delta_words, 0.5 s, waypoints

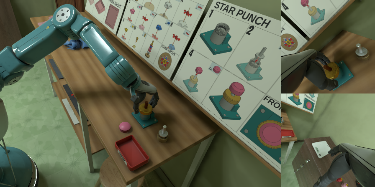R -281 309 178, 0 100 0, 84 0 -54, 96, tips 15 -12 123, 21 106 124, 4 106 125. L 56 523 546, 0 100 0, -80 0 -60, 57, tips 14 -11 124, 24 -82 125, 6 -82 125. Base. Camera 581, 5 64 77, 100 -8 0

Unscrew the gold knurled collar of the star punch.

R right 0 L left 58 up 1 near 20 cw 2 close 2t501499500i500503500m500499500 B500500500
